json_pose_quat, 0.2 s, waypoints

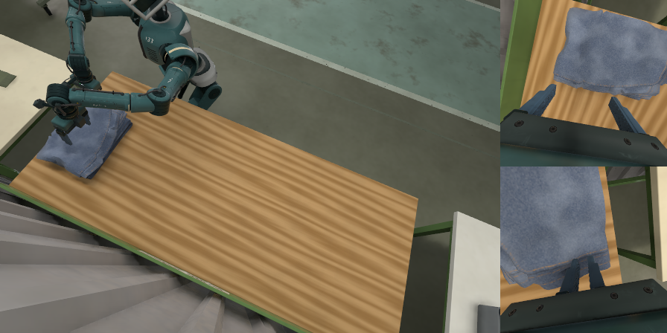R 480 112 117, 24 -4 -97, 58 -79 18, 16. L 548 378 244, 24 -6 -97, -75 -64 -14, 99. Base. Camera 273 1110 1112, -26 -29 -92, -86 51 8
{"right": {"position": [0.480, 0.112, 0.117], "rotation": [0.059, 0.940, 0.317, 0.109], "gripper": 0.016}, "left": {"position": [0.548, 0.378, 0.244], "rotation": [0.022, -0.898, 0.421, -0.123], "gripper": 0.099}, "base": [0.000, 0.000, 0.000]}

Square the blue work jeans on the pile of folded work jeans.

{"right": {"position": [0.473, 0.121, 0.102], "rotation": [0.059, 0.940, 0.316, 0.112]}, "left": {"position": [0.547, 0.378, 0.244], "rotation": [0.023, -0.897, 0.423, -0.125]}}
